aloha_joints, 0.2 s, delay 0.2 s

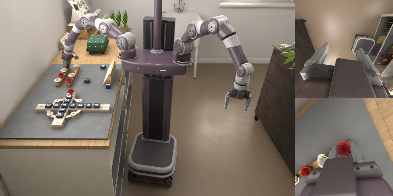R joints 108 62 10 66 6 22 -11, -112 -744 61, -7 -33 -94, -98 21 -1, 41. L joints 43 37 18 80 0 45 -43, 397 502 161, 0 0 -100, 0 -100 0, 94. Torso joints 820. Base. Camera 1554 223 932, -82 -15 -55, -18 98 0
[0.750, 0.645, 0.320, 1.395, 0.000, 0.783, -0.750, 1.00, 1.886, 1.080, 0.183, 1.159, 0.107, 0.383, -0.195, 0.44, 0.820, 0.000, 0.000, 0.000]

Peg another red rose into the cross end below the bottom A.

[0.750, 0.645, 0.320, 1.395, 0.000, 0.783, -0.750, 1.00, 1.885, 1.078, 0.183, 1.160, 0.106, 0.383, -0.193, 0.39, 0.820, 0.000, 0.000, 0.000]
